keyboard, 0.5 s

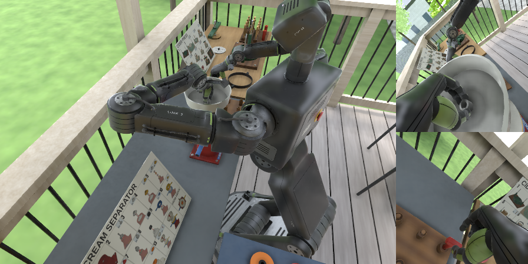R 102 828 1186, 0 100 -1, -95 0 31, 19, tips 15 23 124, 15 71 125, 6 43 74, -10 40 66, -22 39 59. L 34 658 823, 2 100 5, -28 6 -96, 14, tips 16 -33 124, 24 -62 125, 6 -61 125, -10 -43 56, -22 -41 51. Base. Camera 964, -1 72 69, 100 1 0

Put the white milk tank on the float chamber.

R> x1 L> d9 f11 s14 x14
